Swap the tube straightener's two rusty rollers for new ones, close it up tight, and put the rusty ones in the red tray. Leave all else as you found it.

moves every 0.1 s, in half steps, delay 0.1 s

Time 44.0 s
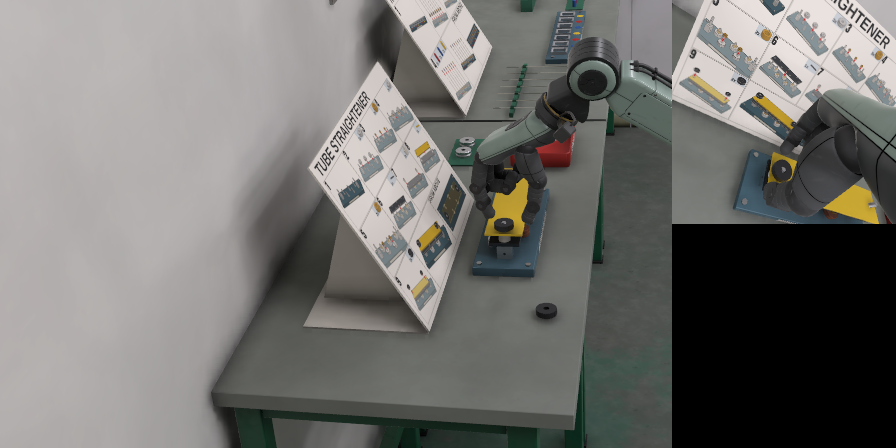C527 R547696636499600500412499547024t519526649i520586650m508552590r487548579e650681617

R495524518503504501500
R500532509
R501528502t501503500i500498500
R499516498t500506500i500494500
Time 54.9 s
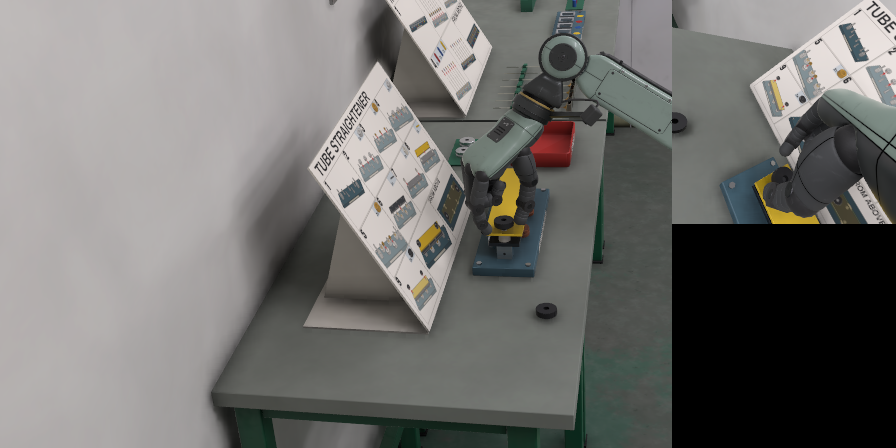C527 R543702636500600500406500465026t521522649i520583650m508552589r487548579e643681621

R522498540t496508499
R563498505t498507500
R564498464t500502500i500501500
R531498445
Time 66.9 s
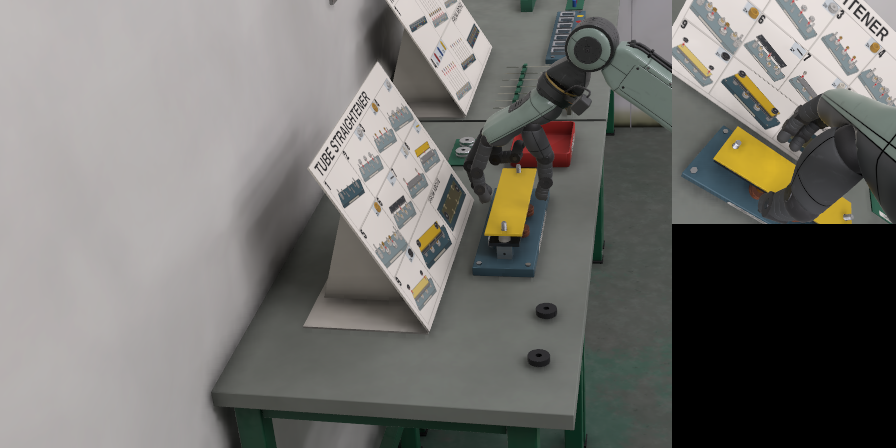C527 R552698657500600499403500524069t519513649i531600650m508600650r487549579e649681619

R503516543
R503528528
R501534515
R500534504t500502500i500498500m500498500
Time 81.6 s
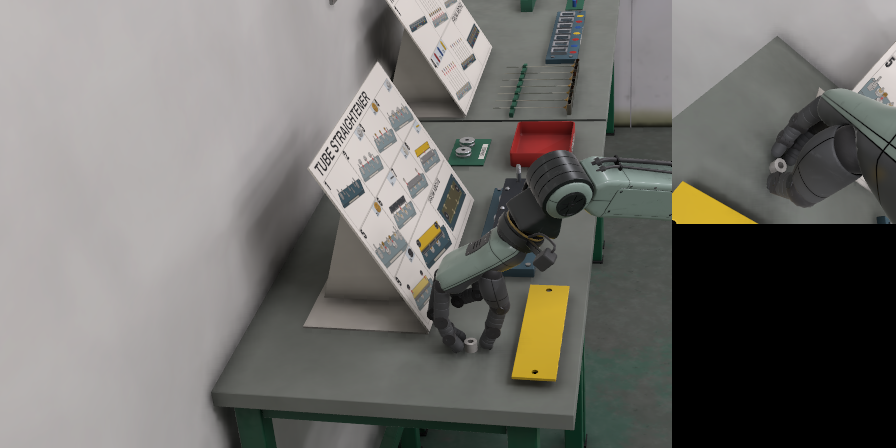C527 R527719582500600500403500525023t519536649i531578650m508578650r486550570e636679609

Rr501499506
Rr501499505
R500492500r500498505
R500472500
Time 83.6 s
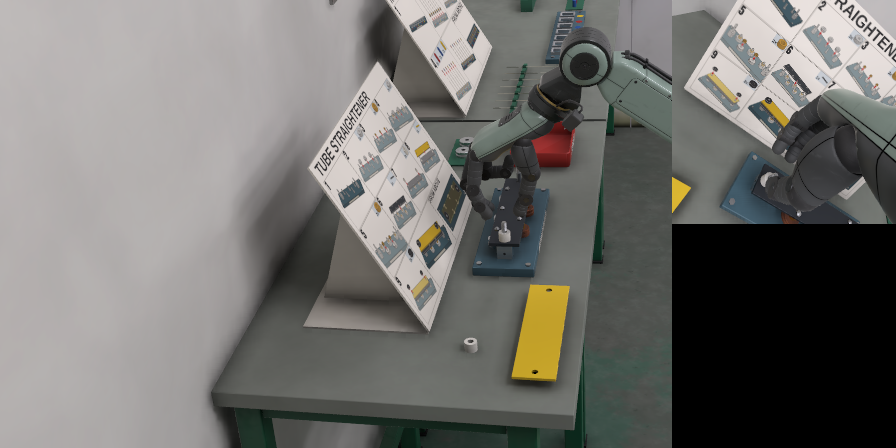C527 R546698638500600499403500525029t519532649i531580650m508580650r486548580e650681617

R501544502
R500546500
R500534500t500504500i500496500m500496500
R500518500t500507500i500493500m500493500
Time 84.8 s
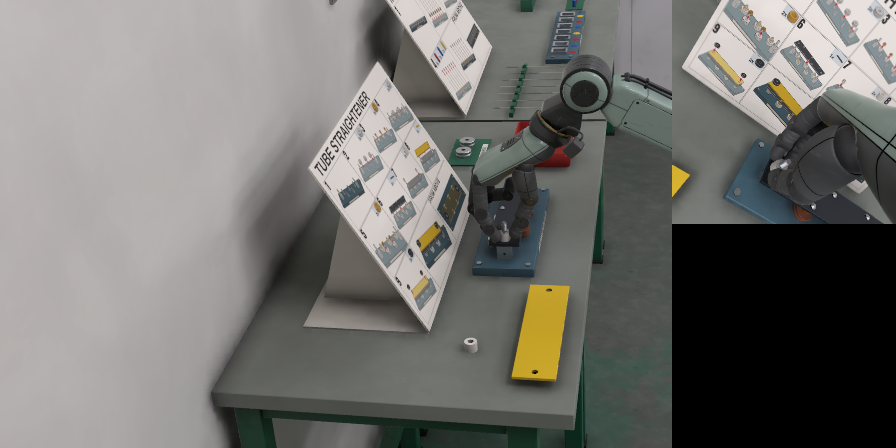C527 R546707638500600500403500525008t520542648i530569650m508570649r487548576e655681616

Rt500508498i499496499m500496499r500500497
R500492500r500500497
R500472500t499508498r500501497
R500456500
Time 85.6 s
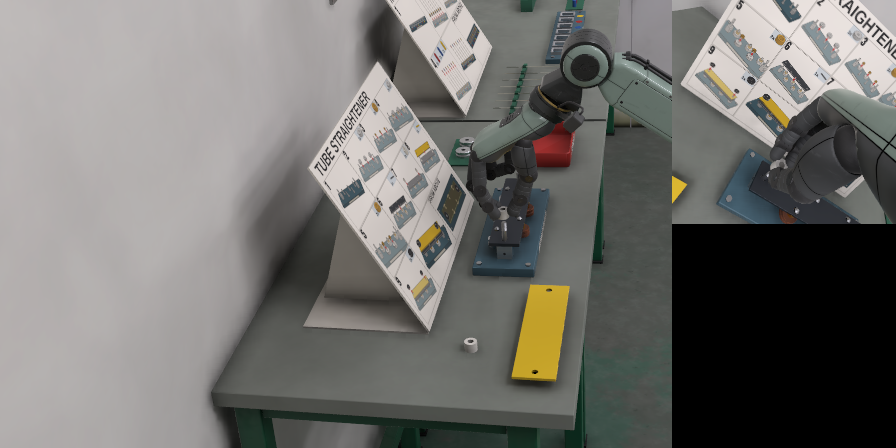C527 R546696636500600500403500525008t520543648i530569650m508570650r487550569e649681617

R480516459
R474532448r500502499
R469544437
R466548432
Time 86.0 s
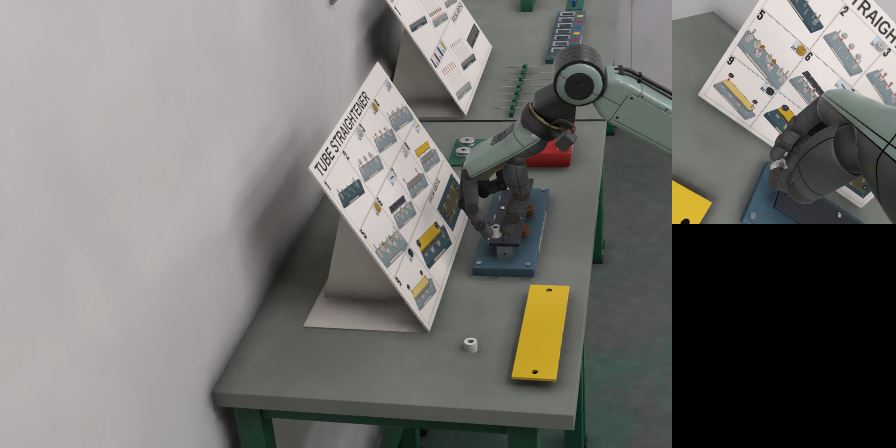C527 R541701627500600500403500525008t520543648i530569650m508570650r487551568e649681617

R470546435
R476542447t498507497
R483542461
R489542474
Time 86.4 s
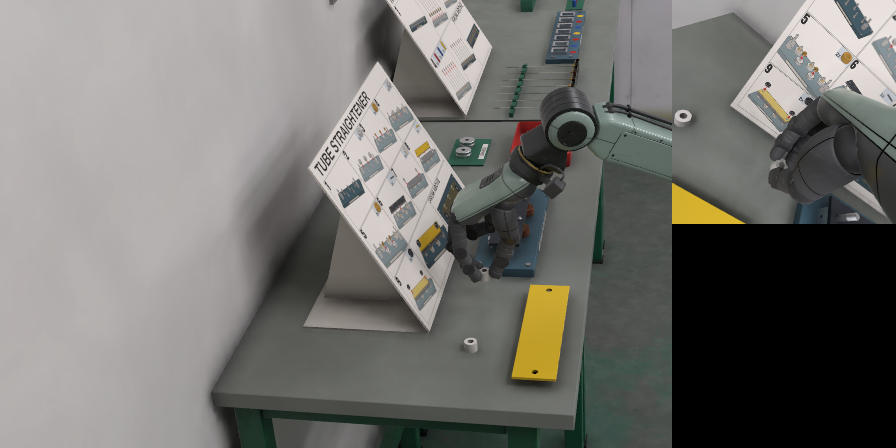C527 R535712613500600500403500525008t519543648i530569650m508570650r487552568e647681616

R495540489
R499530498
R501514502
hold
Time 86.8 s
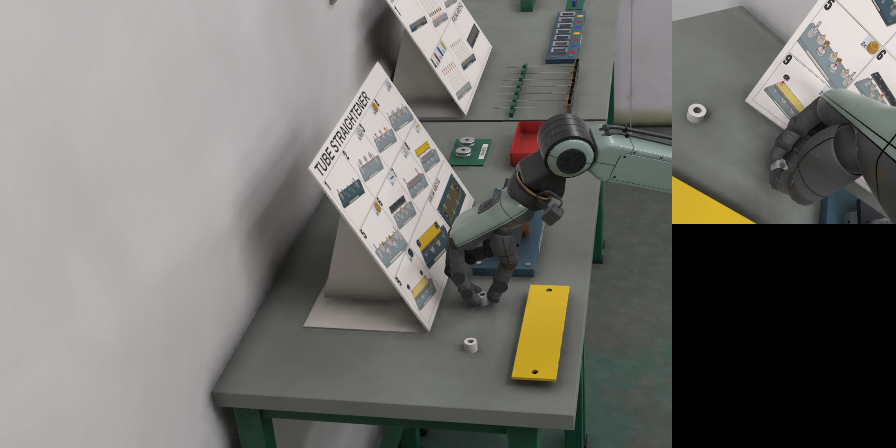C527 R534719611500600500403500525008t519543647i530569650m508570650r487552568e648681616

hold
R500500500
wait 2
Rt499504499i500498499m500498499
Rt500501500i500499500m500499500
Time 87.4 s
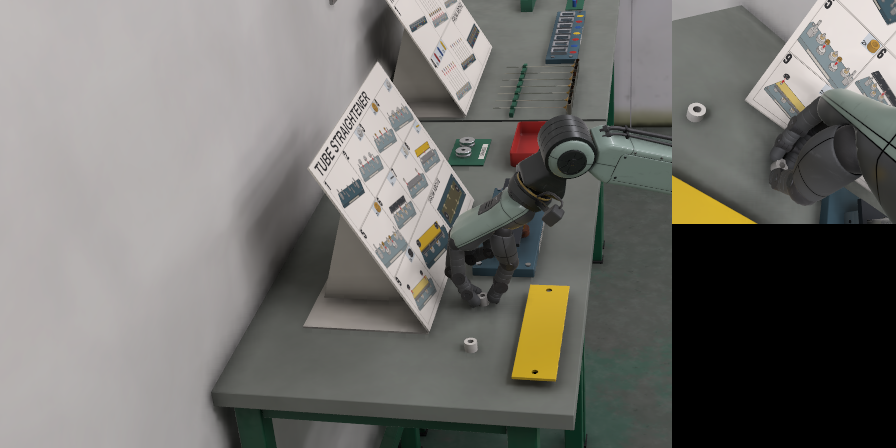C527 R534719611500600500403500525008t519543648i530569650m508570650r487552568e648681616

Rt500499500i500501500m500501500
hold
Rt500499500i500501500m500501500
Rt500499500i500502500m500502500
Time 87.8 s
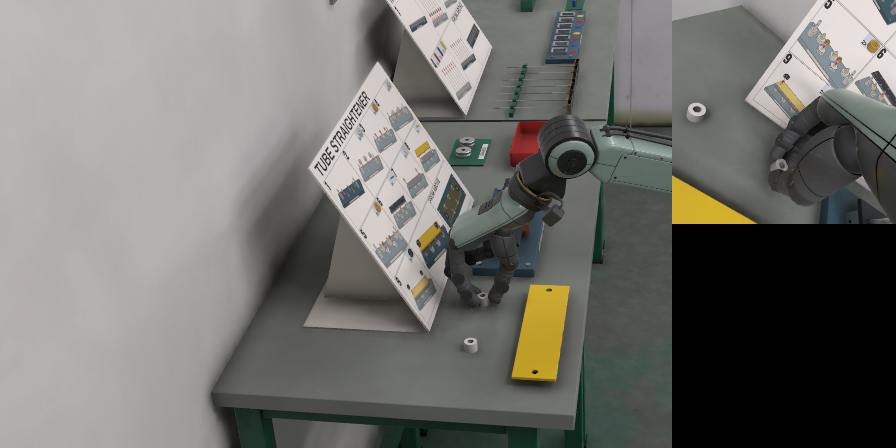C527 R534719611500600500403500525011t519541648i530570650m508571650r487552568e648681616

Rt500495500i500505500m500505500
Rt500491501i500510500m500510500r500498505
Ri500508500m500508500r500497508
Rt500496501m500504500r500497508
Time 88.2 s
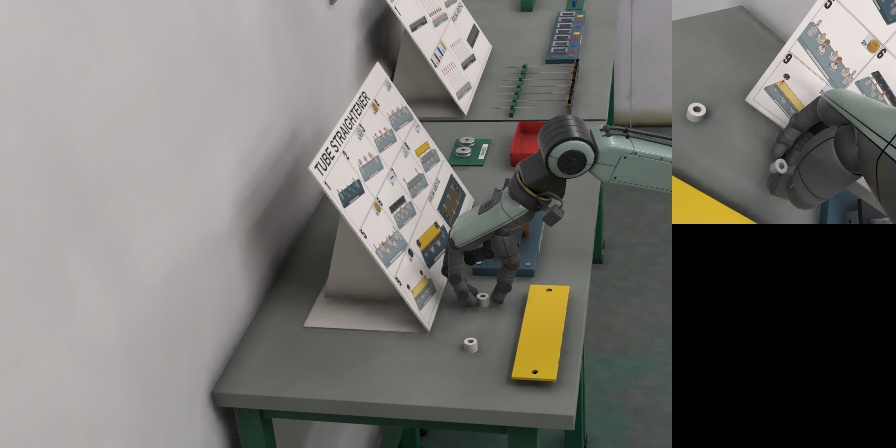C527 R534719611500600500403500525027t519533649i531579650m508580650r487550572e648681616

Rr500499506
Rr500499504
R500492500r500500503
R500472500
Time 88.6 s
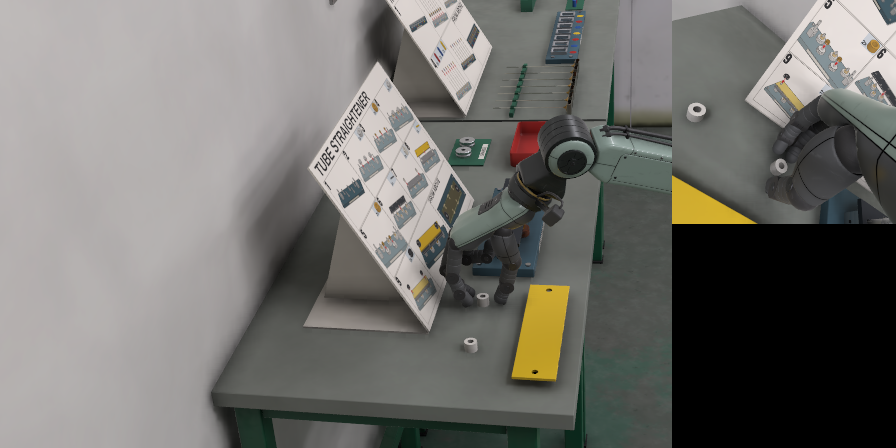C527 R534719611500600500403500525029t519532649i531580650m508580650r487548578e648681616

R503458505t501497500i500502500m500502500r500500501
R505454515t501494500i500506500m501506500
R510458529t500491500i500509500m500509500
R516462541t500489500i500511500m500511500
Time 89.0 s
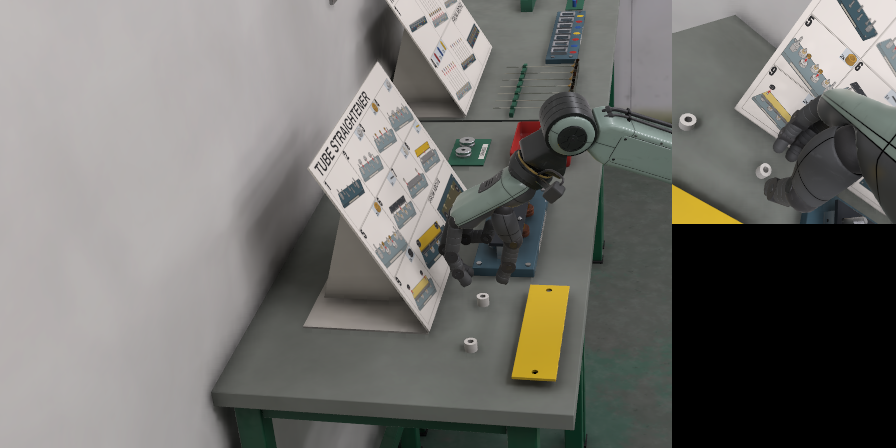C527 R535709615499600500403499525039t520527649i531586650m508586650r487548579e647681616

R520464555t500490500i500510500m500510500
R525458568i500506500
R527460576
R529472581
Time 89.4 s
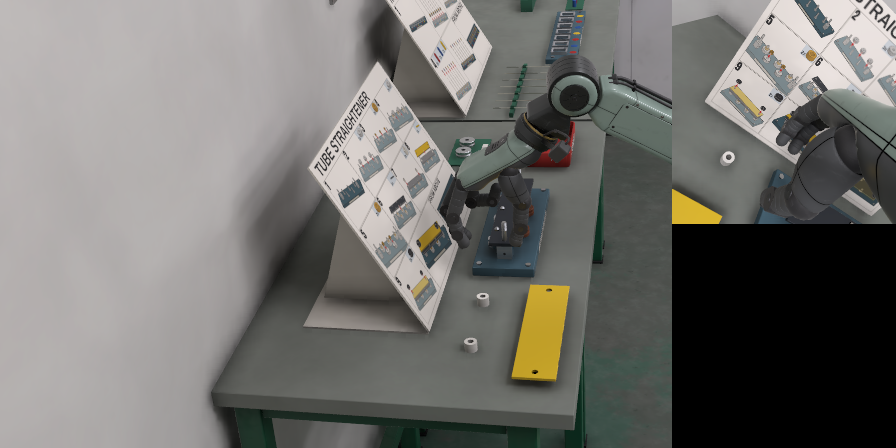C527 R540700629499600499403499525058t519518649i531595650m508595650r487548579e648681617

R531484585
R532496587
R532506587
R532512582
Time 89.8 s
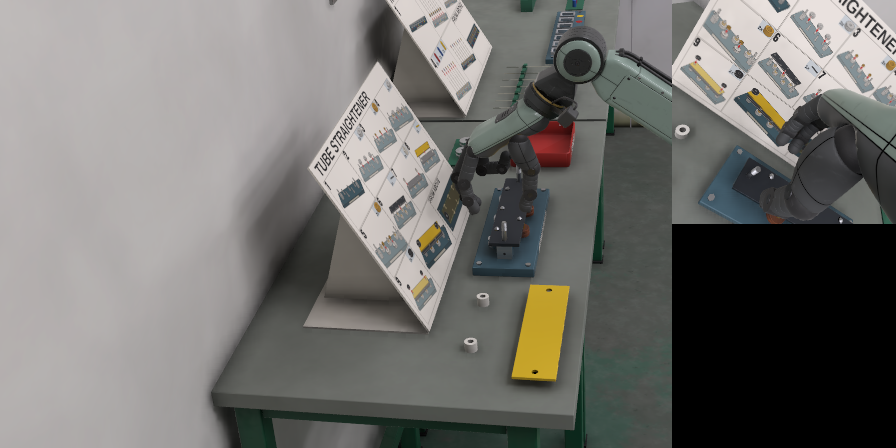C527 R546698646499600499403500525059t519517649i531595650m508596650r487548579e648681618

R529514577
R524516566
R517522547
R508534521
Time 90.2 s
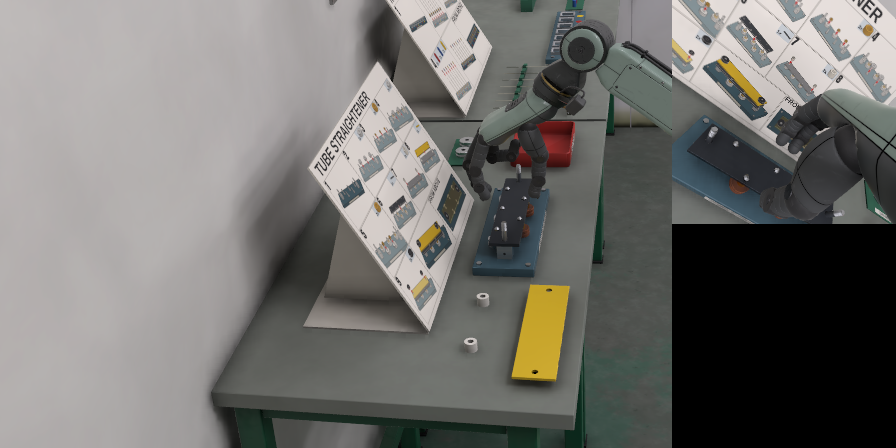C527 R552702663499600499403500525059t519517649i531595650m508596650r487548579e649681620

R502542504
R499538498
R499528498t500506500i500497500m500496500
R500516500t500508500i500493500m500493500
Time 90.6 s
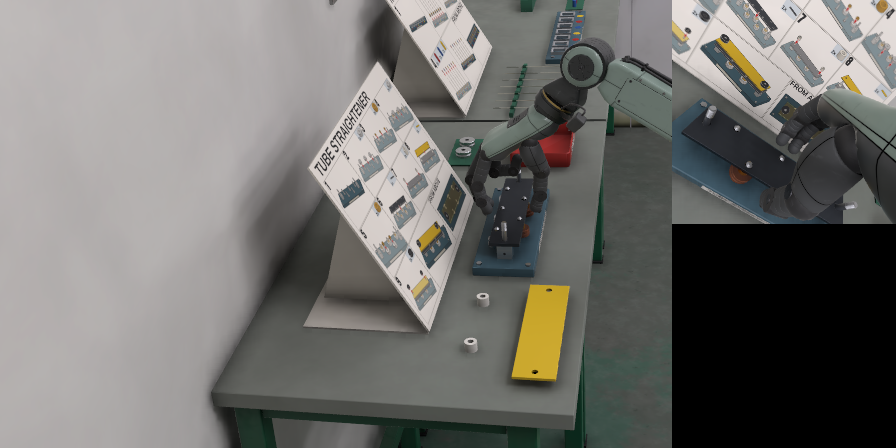C527 R552710664500600500403500525059t519517649i531595650m508596650r487548579e651681618

R500506500i500490500m500490500
Rt500505500i500495500m500495500
R500500500t500500499i500499500m500499500
Rt500509498i500497499m500497498r500500499
Rt501519496i499492498m500492497r500500496
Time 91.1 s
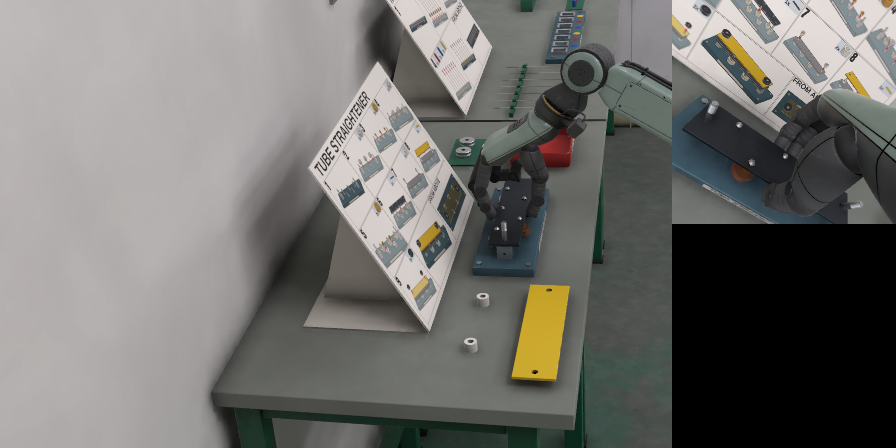C527 R552711664500600500403500525045t520524649i531588650m508588650r487548579e652681618

Rt502527494i499488497m500488496
Rt502525494r500500496
Rt502525494i499488498m499488497r500500497
Rr500500497
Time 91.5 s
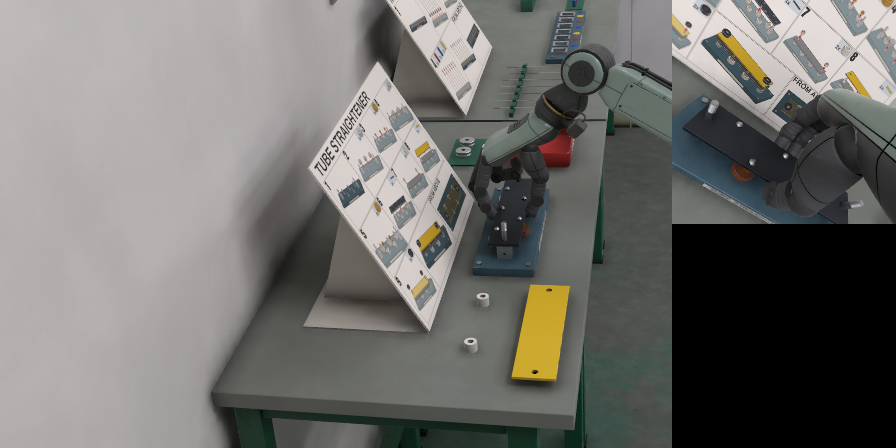C527 R552711664500600500403500525042t520526648i531587649m509587649r487548574e652681618

R500492500r500500497
R500478500t502525494r500501497
R500468500
R500464500r500501497
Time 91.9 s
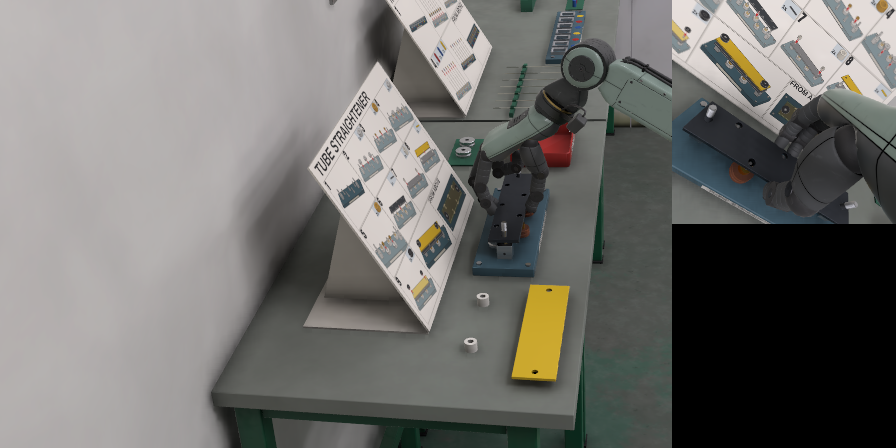C527 R552707664500600500403500525042t520526648i531587650m508587650r487549571e651681618

R500462500
R500462500
R500470500r500502498
hold
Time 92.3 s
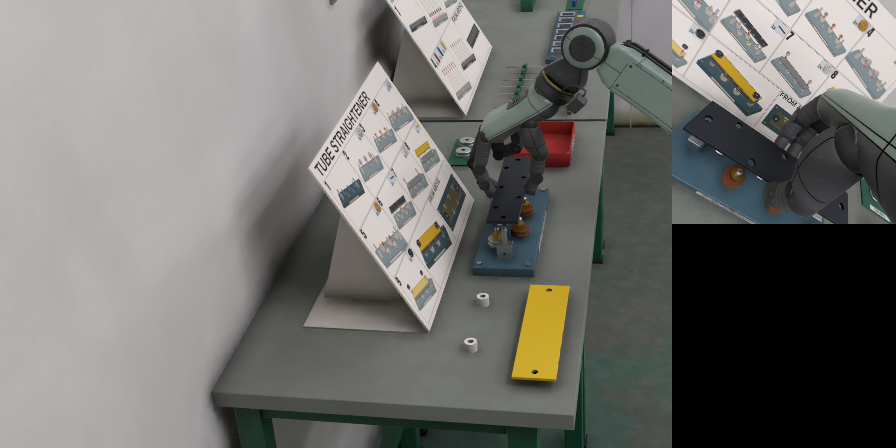C527 R552700664500600500403500525042t520526648i531587650m508587650r487550568e648681620

R500496500
hold
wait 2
R492498479
R482496455
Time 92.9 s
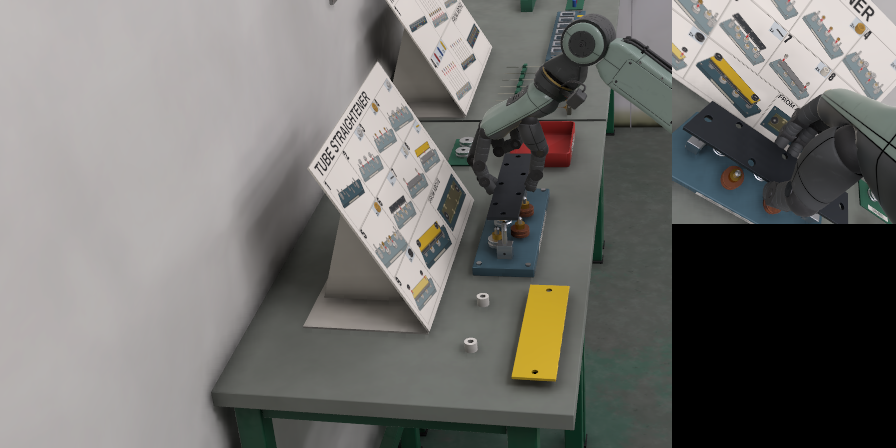C527 R552700663500600500403500525042t519526648i531587650m508587650r487552567e648681620

R475494432
R471494414
R467494407
R466494405
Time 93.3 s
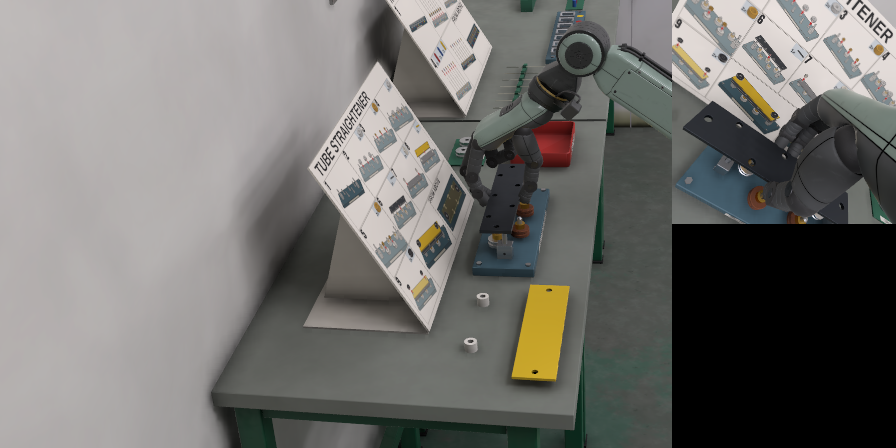C527 R547699647500600500403500525042t519526648i531587650m508587650r487552567e649681618

R466496405
R465500403
R464502406
R466504410497498499500
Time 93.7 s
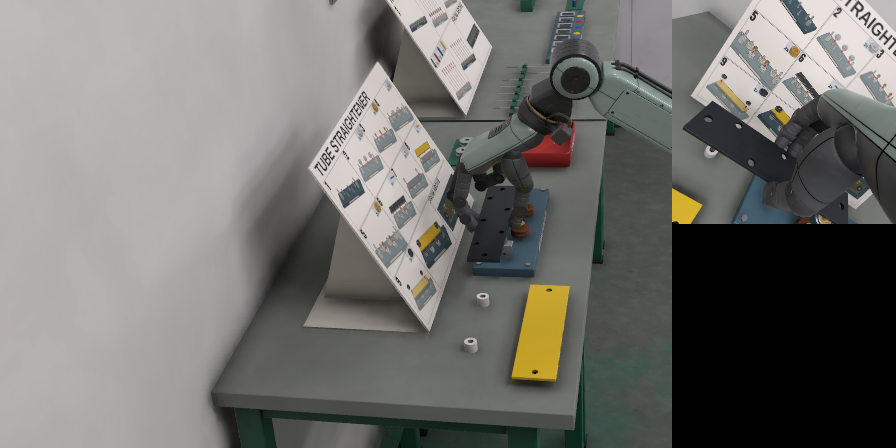C527 R540698628500600501403500525042t519526648i531587650m508587650r487552567e646681617

R471512419
R474522426
R476536434
R480548441
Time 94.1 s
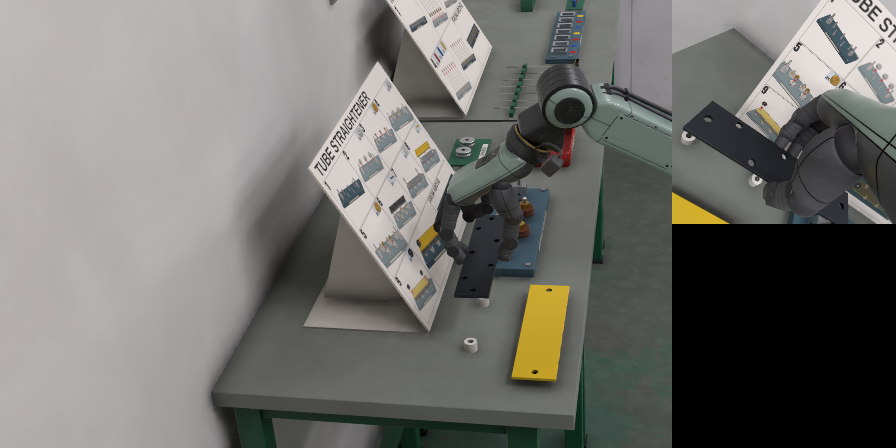C527 R533702607501600500403501525042t519526648i531587650m508587650r487552567e641680614

R483550453
R487548464
R492544479
R497538495
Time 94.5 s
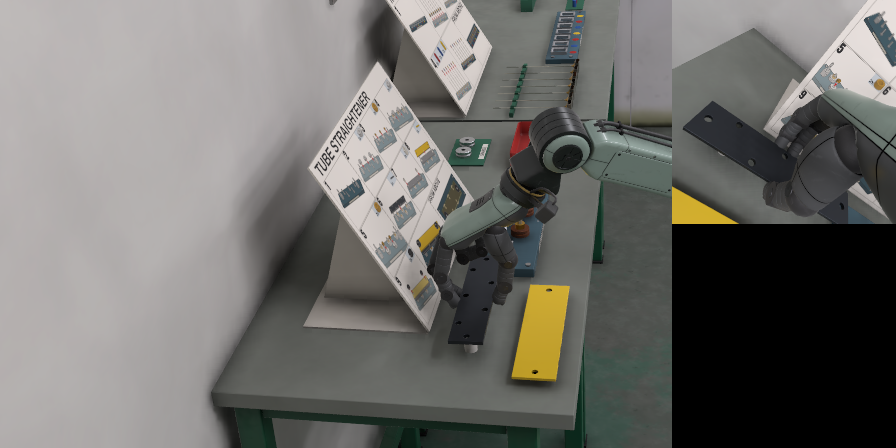C527 R530714597501600500403501524042t519526648i531587650m508587650r487552567e641680613

R501522502
hold
hold
hold
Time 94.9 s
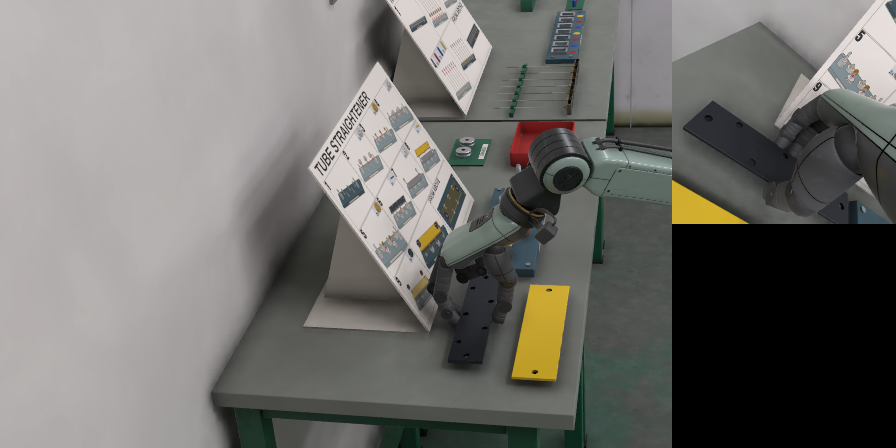C527 R530718597501600499403501524042t519526648i531587650m508587650r487552567e642681613

hold
Rt501513498i499493499m500494499
Rt500499500i500499500m500499500
Ri500501500m500501500
hold
Rt500501500i500501500m500501500
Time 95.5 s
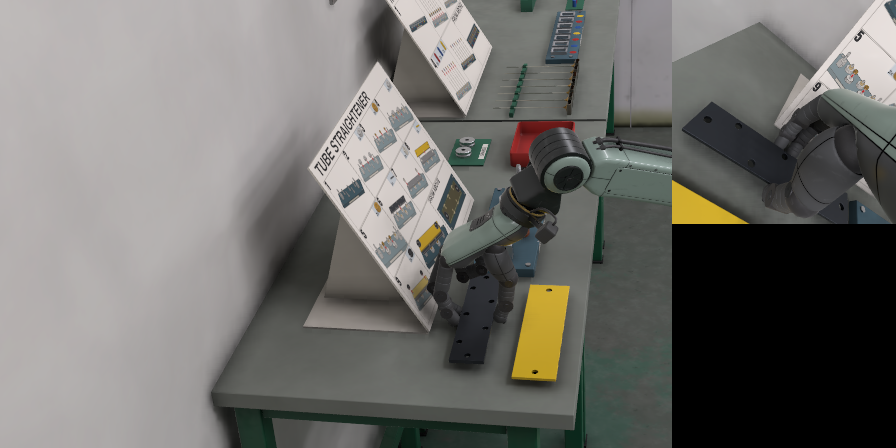C527 R530718597500600499403501524046t519523649i531588650m508588650r487552567e642681613

Rt500499500i500501500m500501500
Rt500496500i500505500m500505500r500500501
Rt500493500i500507500m500507500r500498506
Rt500494500i500505500m500505500r500497508
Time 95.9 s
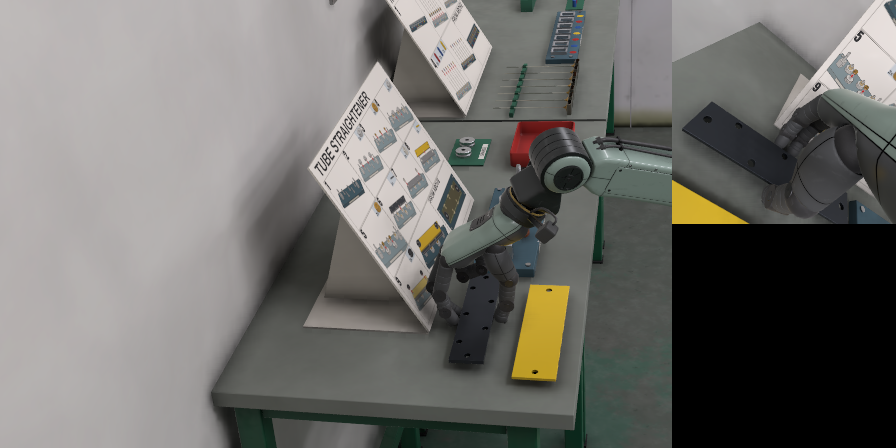C527 R530718597500600499403501524054t519520649i531593650m508593650r487551569e642681613

Rt500497500r500497508
Rr500499506
Rr500500504
R500496500r500500503
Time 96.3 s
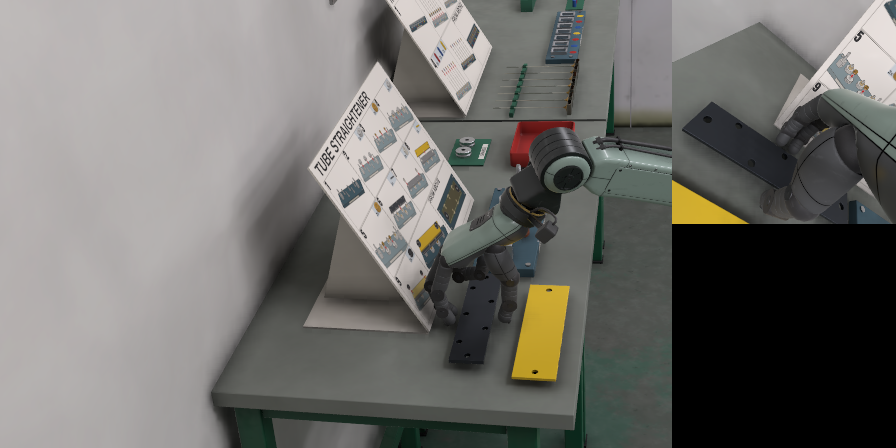C527 R530718597500600499403501524059t519517649i531595650m508595650r487548578e642681613

R500486500
R500476500
R500472500
R500478500
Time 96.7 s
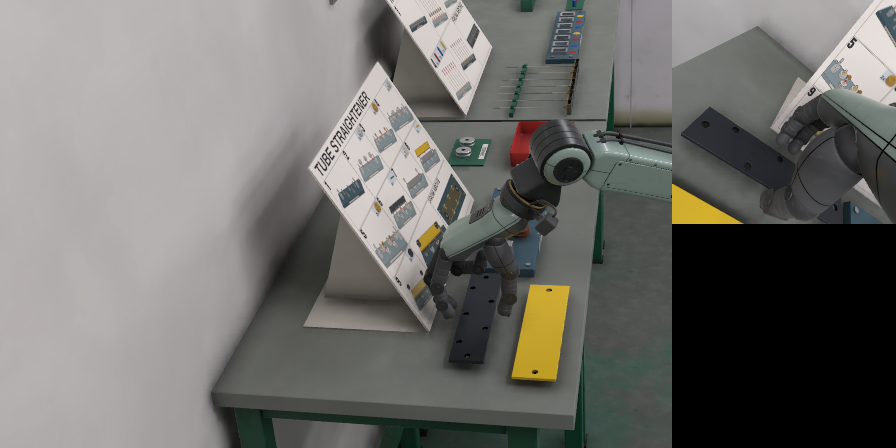C527 R530713597500600499403500524059t519517649i531595650m508595650r487548579e641680613

hold
R500498500
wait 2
Ri499502500m500499499
Rt500493501i497509501m499487494
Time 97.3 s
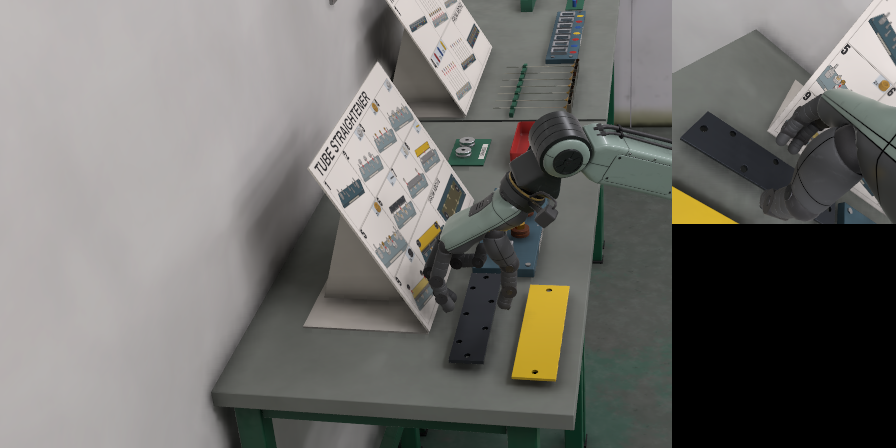C527 R530712597500600499403501524059t519517649i531595650m508595650r487548579e640680613

Rt500483501i494520501m498469477
Rt500475500i493522500m499462455
Rt501478498i493520497m501473450
Ri495511497m502488465
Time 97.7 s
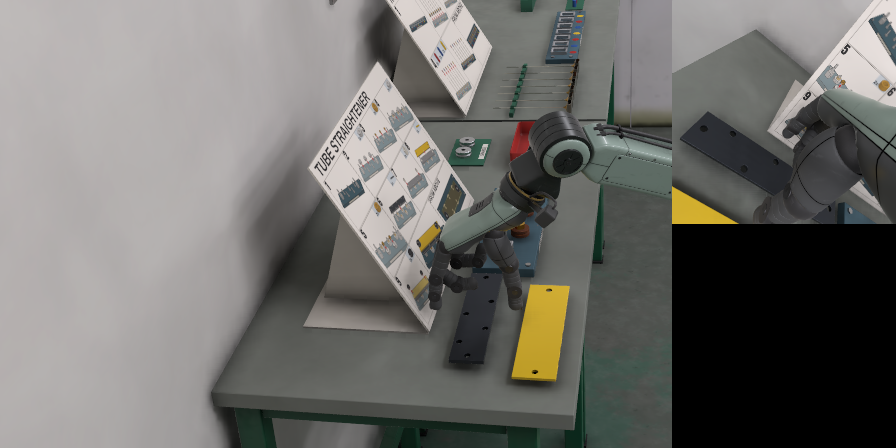C527 R530712597500600499403501524076t519492649i523620650m507555606r487548579e640680613

Rm501499486
Rm500499495
Rm500500498
hold
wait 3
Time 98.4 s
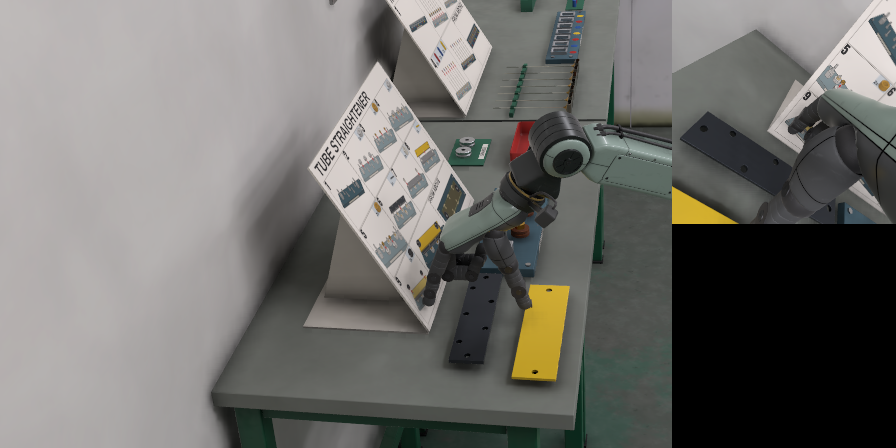C527 R530712597500600499403501524082t520488648i520625648m508553590r487548579e640680613

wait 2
R507492519t499501500i499492501
R516486537t499505501i499489502
R521482547499500503500t500508501i500487501
R523480551t500510501i500489501
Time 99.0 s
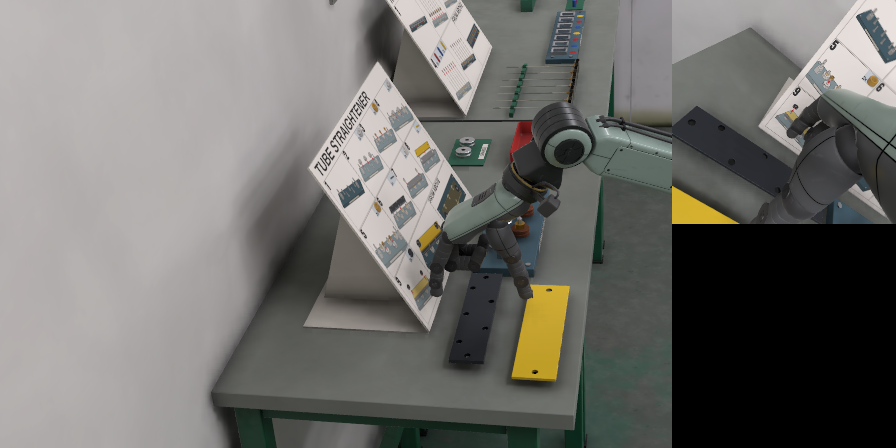C527 R532710603500600499403500524075t519491648i519616650m508553590r487548579e642681614

R521480552t500510500i500489500
R520482550t500510500i500489500
R520482550503502501500t500510500i500490500
R520480550t500511500i500490500
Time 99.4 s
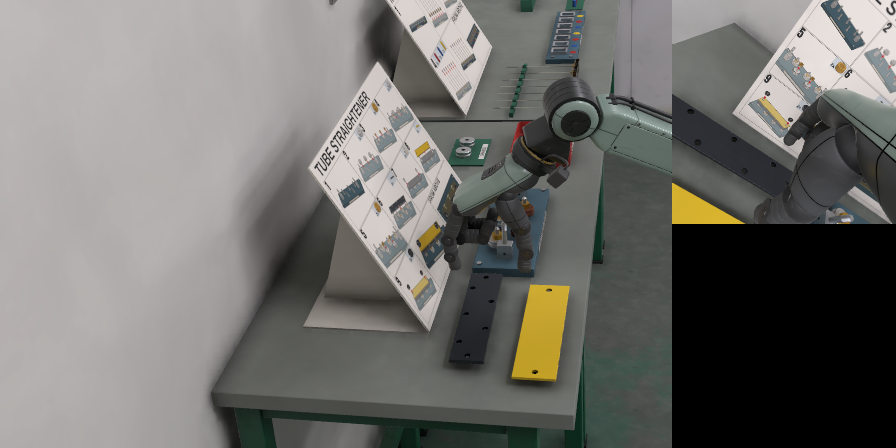C527 R537705616499600499403499525052t520505649i520600650m508553590r487548579e648681616

R521480552t500511500i500490500
R521482552t500510500i500489500
R520480550t500510500i500489500
R520480550501500502500t500510500i501489500
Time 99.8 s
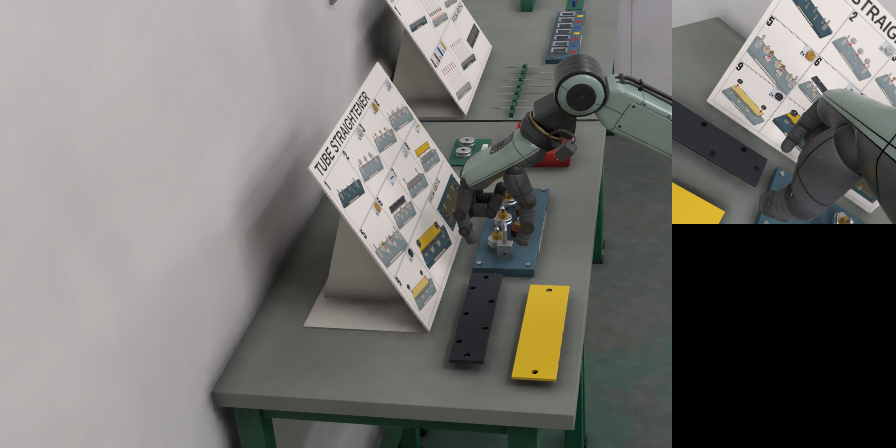C527 R542700627498600500403498525033t519518649i520587650m508553590r487548579e650681617

R521484552t500510500i500494500
R522490554t500510500i501494500
R522496554502500499500t500511500i500495500
R522500554t500502499i500495499
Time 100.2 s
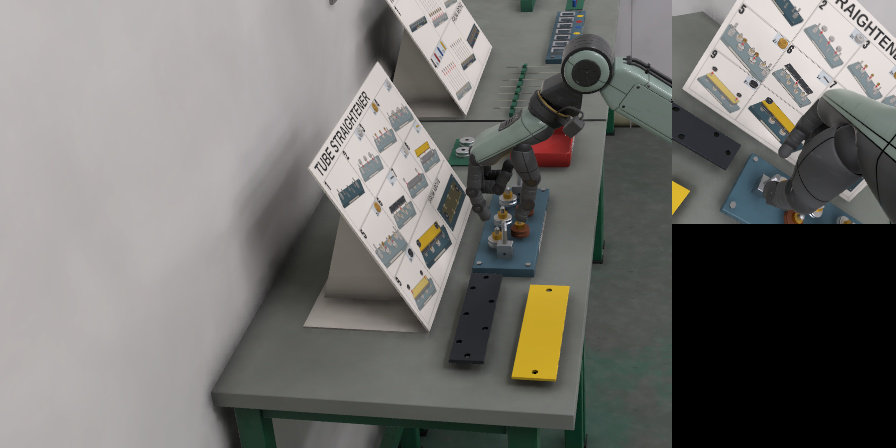C527 R546698639497600500403497525017t519530649i521579650m508552590r487548579e652681617

R524506553503500501500t501509498i502488497m500500497r500500498
R524508553t500502500i500499500m500500499r500500501
R522508554t500503501i500502501m500500501r500500501
R520510555t500501500i500501500m500500501r500500501
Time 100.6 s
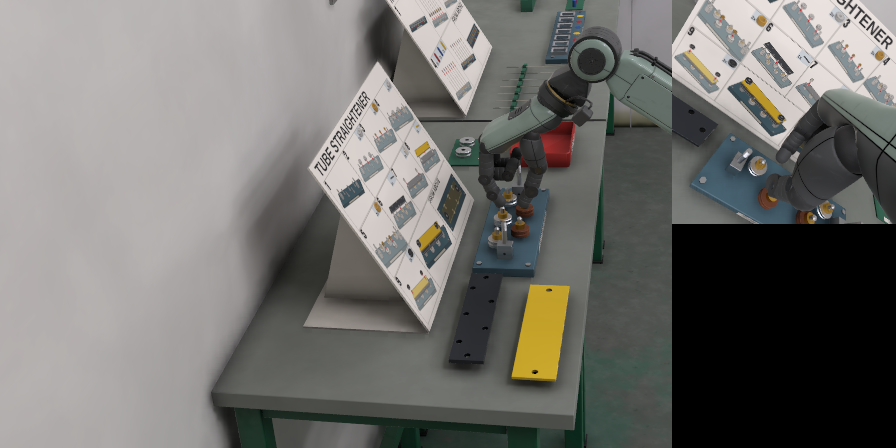C527 R551699651496600500403496525010t520535649i521574650m508552589r487548580e653681617

R522512554501500502500t500501500i500503500m500500501
R522510554i499502500
R522510554i499503501
R521510552
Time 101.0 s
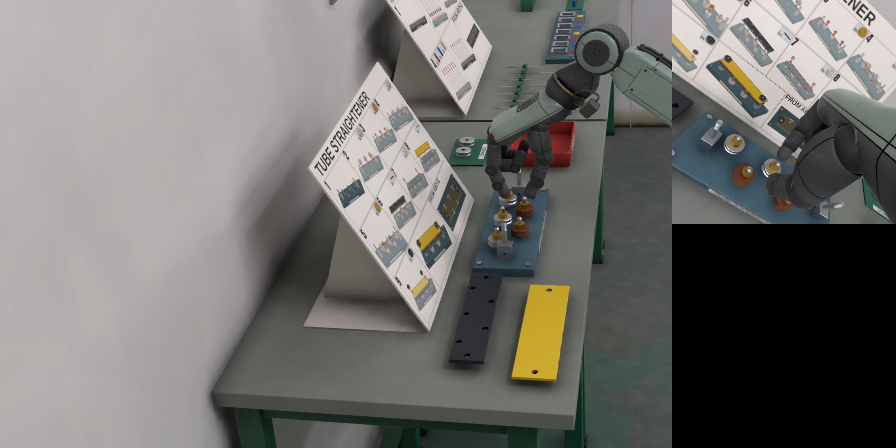C527 R556702664495600500403496524010t520536649i521576650m508553590r487548580e653681617

R520510548501502502500
R516508541
R509504522
R504500507502500499500
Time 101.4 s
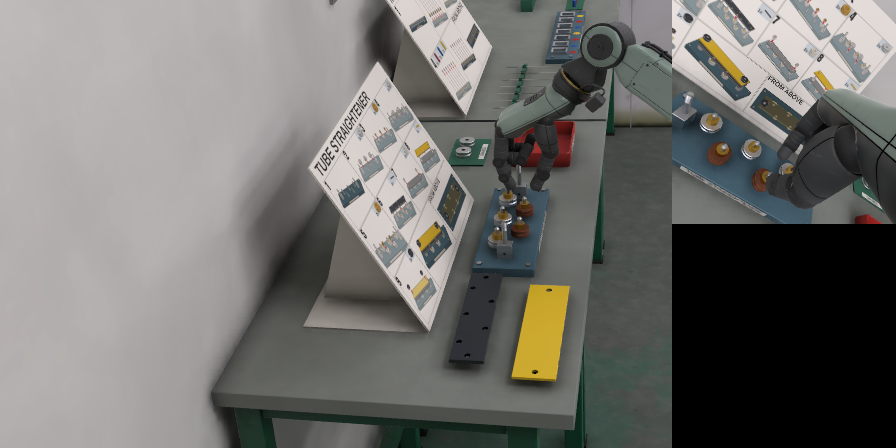C527 R559703672494600500403494525010t520536649i521577650m508553590r487548580e653681618

hold
hold
hold
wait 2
R499520498
